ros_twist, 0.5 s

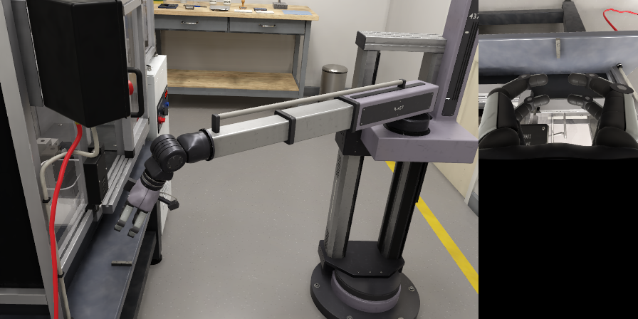R 541 -901 131, 0 -48 -88, 100 0 0, 28, tips 18 -22 131, 18 22 131, -18 22 131, -18 -22 131. Camera 1475 -646 805, -89 3 -45, 2 100 4

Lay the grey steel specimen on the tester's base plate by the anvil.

twist: {linear: {x: 0.000, y: -0.001, z: -0.100}, angular: {x: 0.01, y: 0.00, z: 0.00}}
gripper: {position: 0.028}
thumb: {thumb_x: 0.000, thumb_y: 0.000, thumb_z: 0.000}
index: {index_x: 0.000, index_y: 0.000, index_z: 0.000}
middle: {middle_x: 0.000, middle_y: 0.000, middle_z: 0.000}
ring: {ring_x: 0.000, ring_y: 0.000, ring_z: 0.000}
